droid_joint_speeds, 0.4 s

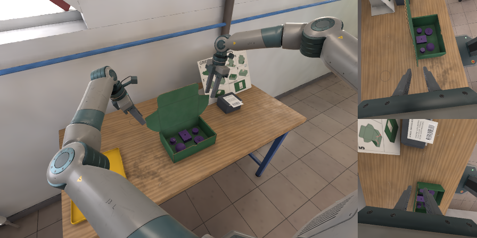R joints 102 24 -120 61 -58 69 -61, 765 -192 216, -1 19 -98, -100 1 1, 40. L joints 79 29 -68 59 91 -90 -62, 767 204 212, -2 -34 -94, -100 1 2, 40. Torso joints 766. Base. Camera 170 303 762, 64 -32 -70, -47 -88 -3

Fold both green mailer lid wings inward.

[0.00, 0.00, 0.00, 0.01, 0.00, 0.00, 0.00, 0.68, 0.00, 0.00, 0.00, 0.01, 0.00, 0.00, 0.01, 0.68, 0.000, 0.000, 0.000, 0.000]
